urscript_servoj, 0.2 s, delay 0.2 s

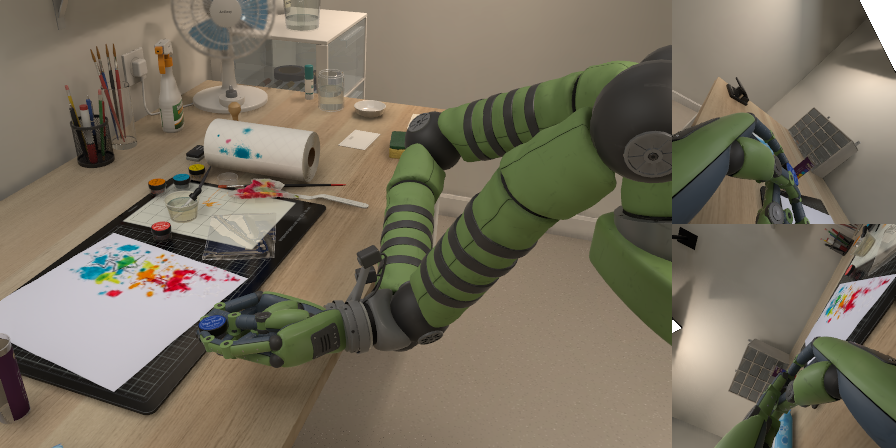R joints 73 93 51 116 -45 -75 24, 673 -318 107, 93 35 12, 35 -93 -3, 15, tips 16 21 148, 15 66 144, 6 37 68. L joints -45 88 -1 79 40 -73 54, 668 -323 122, 69 -71 -15, -72 -69 -8, 16, tips 16 -20 147, 15 -67 144, 6 -37 66. Torso joints 474. Camera 821 330 646, -37 -78 -50, -90 43 1
servoj([1.2763, 1.6284, 0.8970, 2.0260, -0.7884, -1.3056, 0.4137]) # right
rq_move(222) # right
set_thumb([0.016, 0.021, 0.148]) # right
set_index([0.015, 0.066, 0.144]) # right
set_middle([0.006, 0.037, 0.068]) # right
servoj([-0.7882, 1.5364, -0.0260, 1.3853, 0.6910, -1.2685, 0.9483]) # left
rq_move(220) # left
set_thumb([0.016, -0.020, 0.147]) # left
set_index([0.015, -0.067, 0.144]) # left
set_middle([0.006, -0.037, 0.066]) # left
set_torso([0.474])

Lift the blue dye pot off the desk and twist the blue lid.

servoj([1.2752, 1.6316, 0.8974, 2.0274, -0.7880, -1.3131, 0.4085]) # right
rq_move(252) # right
set_thumb([0.014, 0.029, 0.148]) # right
set_index([0.017, 0.050, 0.139]) # right
set_middle([0.007, 0.037, 0.067]) # right
servoj([-0.7698, 1.5168, -0.0488, 1.4200, 0.5926, -1.2292, 1.0062]) # left
rq_move(254) # left
set_thumb([0.016, -0.043, 0.147]) # left
set_index([0.017, -0.042, 0.135]) # left
set_middle([0.007, -0.036, 0.066]) # left
